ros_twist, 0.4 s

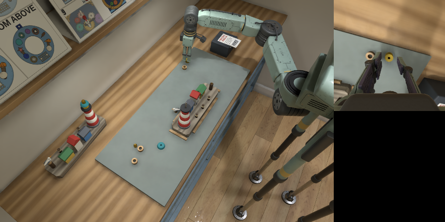R 779 -181 61, 0 0 -100, 26 -97 0, 40. Base. Camera 320 730 977, 32 -48 -82, -84 -54 -1

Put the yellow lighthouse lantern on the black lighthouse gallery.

twist: {linear: {x: 0.000, y: 0.001, z: -0.054}, angular: {x: 0.00, y: 0.00, z: 0.00}}
gripper: {position: 0.040}
cmd_vel: {linear: {x: 0.000, y: 0.000}, angular: {z: 0.000}}
